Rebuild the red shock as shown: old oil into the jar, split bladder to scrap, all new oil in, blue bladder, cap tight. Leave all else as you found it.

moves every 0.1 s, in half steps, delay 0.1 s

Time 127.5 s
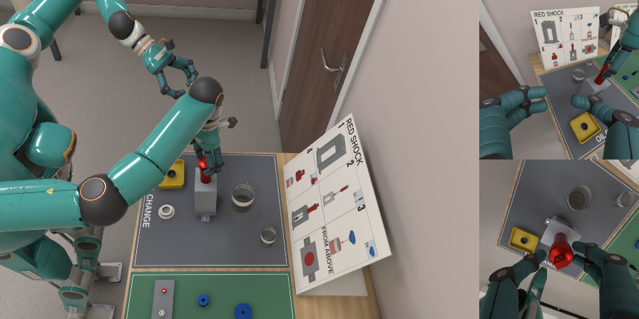C551 R490690399500600500564500423039t500472646i512528647m488527647e448643338 L476673448575557466459500409031t500525630i512477630m488477631e391639530

R500498496500382500500
R500498498502380500500
R500500498502380500500
R500502498500384500500t500508500i500491500m500492500
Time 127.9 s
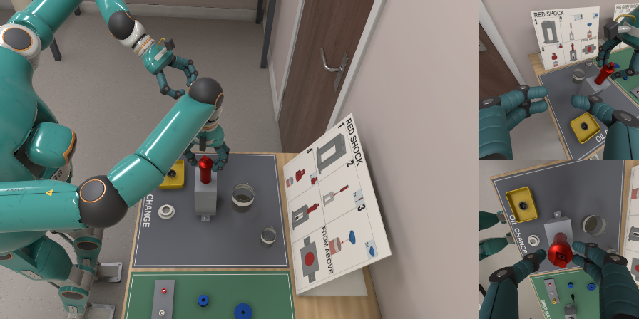C551 R490690398500600500599500512039t500472646i512528647m488527647e448644337 L476673448575557466459500409031t500525630i512477630m488477631e391639530

R500500498500392500500t500502500i500498499m500499500
R500500500502416500500t500507498i500494498m500495499
R500500500502458500500t500511496i500491497m500492498
R500500500500488500500t500516494i500487496m500488496
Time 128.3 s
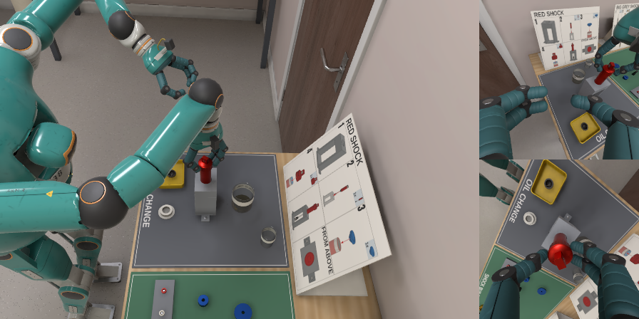C551 R490690398500600500576500565031t500476645i512525646m488524646e448644337 L476673448575557466459500409031t500525630i512477630m488477631e391639530

Rt500512496i500489497m500490497
Rt500510497i500491498m500492498
R500498500m500493498
R500498500500504500500
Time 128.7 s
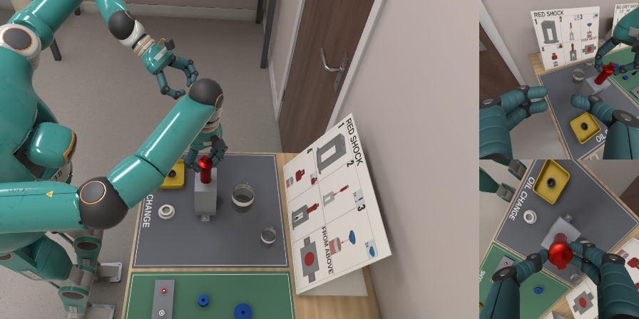C551 R490690398500600500575500566029t500477645i512524646m488522646e448644337 L476673448575557466459500409031t500525630i512477630m488477631e391639530

R500498500500522500500
R500498502500558500500
R498500502500588500500e500506502
R498500502498608500500
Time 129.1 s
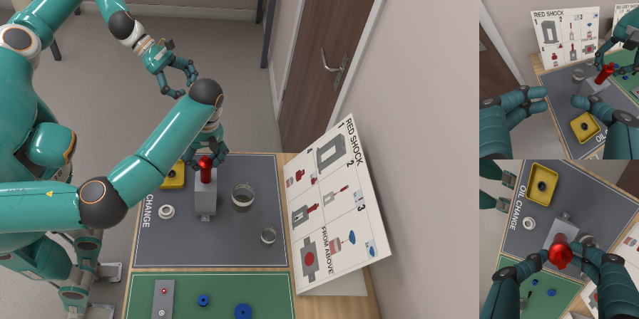C551 R490690398500600500591500541029t500477645i512523646m488522646e448644337 L476672448575557466459500409031t500525630i512477630m488477631e391639530

R498500502498616500500
R500500502500620500500i500491498m500492498
R502500502500620500500t500512496i500489497m500491497
R502500502500620500500t500514496i500488497m500489497
